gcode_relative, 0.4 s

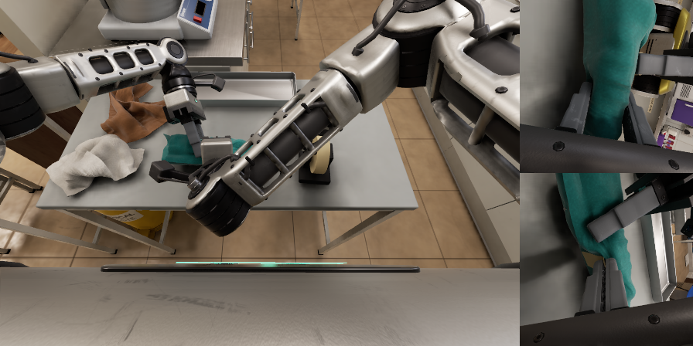R 351 86 867, 75 17 -64, 65 0 76, 1. L 374 131 847, -79 -31 -53, -56 -1 83, 33. Base. Head 0 62. Camera 104 0 1251, 47 0 -88, 0 -100 0

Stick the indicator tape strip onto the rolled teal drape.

T1 G91 G1 X1.7 Y0.2 Z-1.3 A0.0 B0.0 C0.0 S2.7
T2 G91 G1 X0.0 Y0.0 Z0.0 A0.0 B0.0 C0.0 S31.2
